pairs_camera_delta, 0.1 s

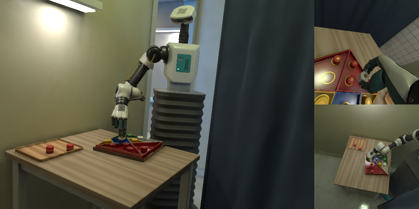R -170 140 1143, -9 99 14, 8 14 -99, 25, tips 15 25 124, 24 65 125, 6 65 125, -10 44 56, -22 42 50. Base. Camera 1206, 9 -99 -14

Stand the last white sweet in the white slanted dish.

position x=+30 y=-1 z=+26 rotation rx=+0.8 ry=-9.4 rz=-1.4 grip=-15 thumb thumb_x=+1 thumb_y=+11 thumb_z=-3 index index_x=-1 index_y=-6 index_z=-1 middle middle_x=+0 middle_y=-4 middle_z=-2 ring ring_x=+0 ring_y=+0 ring_z=+0 little little_x=+0 little_y=+0 little_z=+0
